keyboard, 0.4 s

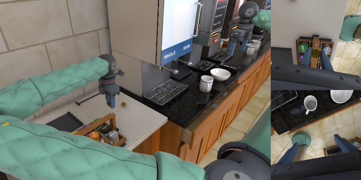R 560 388 1012, 0 100 0, 82 0 58, 110. L -129 539 735, 0 100 0, 60 0 -80, 28. Base. Camera 717, -1 53 85, 100 2 0

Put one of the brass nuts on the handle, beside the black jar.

L> f33 x27
